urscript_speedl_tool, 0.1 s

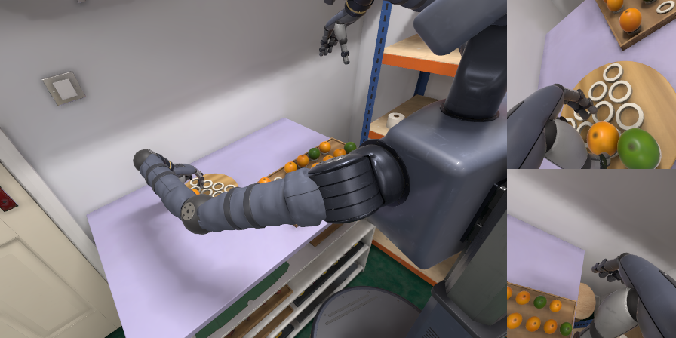R 219 253 844, 0 100 0, -38 0 92, 96, tips 15 -12 123, 21 106 124, 4 106 125, -13 107 122, -28 104 102. L -301 636 719, 0 100 0, -68 1 -73, 57, tips 15 -11 124, 24 -83 126, 7 -82 125, -10 -40 61, -22 -40 56. Base. Camera 706, -7 62 78, 99 11 0

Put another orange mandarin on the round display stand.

speedl(in_tool([0.000, 0.000, 0.000, 0.00, 0.00, 0.00]), a=5) # right
rq_move(0) # right
set_thumb([0.000, 0.000, 0.000]) # right
set_index([0.000, 0.000, 0.000]) # right
set_middle([0.000, 0.000, 0.000]) # right
set_ring([0.000, 0.000, 0.000]) # right
set_little([0.000, 0.000, 0.000]) # right
speedl(in_tool([0.128, -0.152, -0.068, 0.00, -0.01, -0.07]), a=5) # left
rq_move(95) # left
set_thumb([0.000, 0.000, 0.000]) # left
set_index([0.000, 0.000, 0.000]) # left
set_middle([0.000, 0.000, 0.000]) # left
set_ring([0.000, 0.000, 0.000]) # left
set_little([0.000, 0.000, 0.000]) # left
set_base([0.000, 0.000, 0.00])
